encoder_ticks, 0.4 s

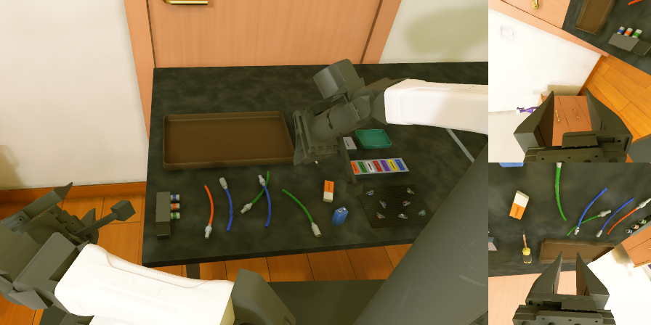R joints 33 13 105 28 86 17, 406 -50 133, 44 36 -82, -34 91 21, 26. L joints -69 -66 164 34 41 81, 257 373 189, 88 19 -43, -30 -50 -82, 58. Camera -144 144 701, 69 -8 -72, -5 -100 6
2421,2192,3243,2363,3032,2240,26,1261,1296,3909,2436,2510,2972,58

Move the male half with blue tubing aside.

2476,2460,2907,2548,3132,2262,26,1382,1346,3883,2428,2538,2852,53
